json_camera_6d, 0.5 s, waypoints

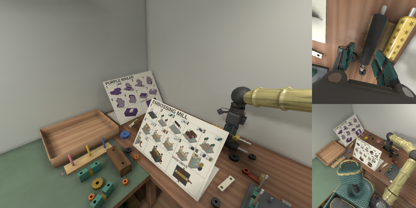R 398 166 737, -1 88 47, 71 -33 63, 58. Base. Camera 597, 0 -88 -47
{"arm": {"position": [0.398, 0.166, 0.737], "rotation": [-0.707, -0.335, 0.623, 0.707, -0.326, 0.627], "gripper": 0.058}, "base": [0.000, 0.000, 0.000]}

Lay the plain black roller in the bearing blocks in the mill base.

{"arm": {"position": [0.398, 0.167, 0.772], "rotation": [-0.707, -0.338, 0.621, 0.707, -0.333, 0.624], "gripper": 0.058}, "base": [0.000, 0.000, 0.000]}
